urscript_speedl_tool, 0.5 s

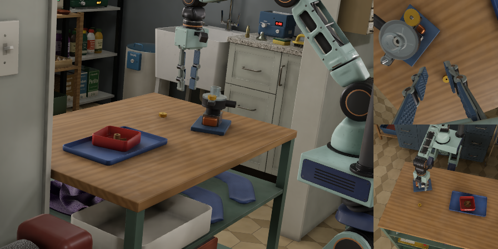R 46 451 1991, 0 100 0, -75 0 -66, 39. Base. Camera 1469, 3 28 96, 100 -10 0

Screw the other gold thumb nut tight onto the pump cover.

speedl(in_tool([-0.112, 0.014, 0.096, 0.00, 0.01, -0.67]), a=5)
rq_move(183)
set_base([0.000, 0.000, 0.000])
